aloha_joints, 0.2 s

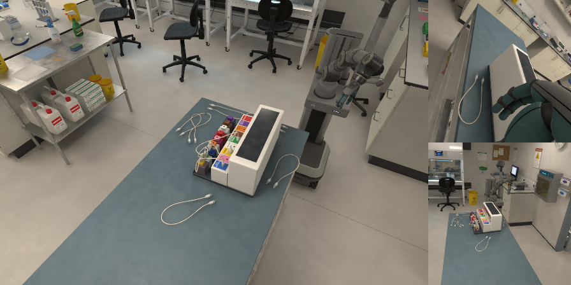R joints -20 33 0 38 151 -85 -130, 584 105 1190, 0 0 -100, 83 -55 0, 40, tips 13 13 104, 20 65 105, 5 66 105. Torso joints 525. Base. Camera 1762 12 1977, -61 -32 -72, -46 89 -1
[-0.345, 0.581, 0.003, 0.665, 2.632, -1.482, -2.273, 0.50, 0.013, 0.013, 0.104, 0.020, 0.065, 0.105, 0.005, 0.066, 0.105, 0.525, 0.000, 0.000, 0.000]

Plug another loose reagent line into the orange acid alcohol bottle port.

[-0.347, 0.582, 0.003, 0.663, 2.631, -1.483, -2.272, 0.50, 0.013, 0.013, 0.104, 0.020, 0.066, 0.105, 0.005, 0.066, 0.105, 0.525, 0.000, 0.012, -0.027]
